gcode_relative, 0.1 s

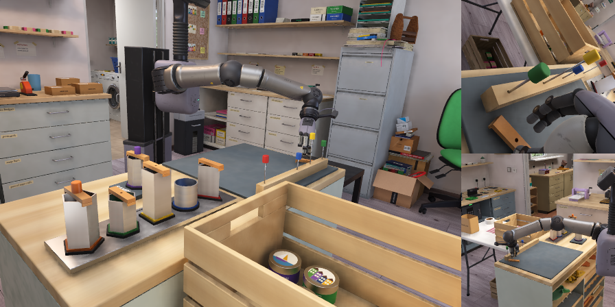R 634 -214 48, 0 0 -100, -2 -100 0, 27, tips 13 20 104, 20 59 105, 5 59 106, -9 34 56. Base. Camera 691 -1290 340, -28 92 -28, 95 31 5

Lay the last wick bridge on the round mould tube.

G91 G1 X0.0 Y0.1 Z-2.1 A0.0 B0.0 C0.2 S26.7
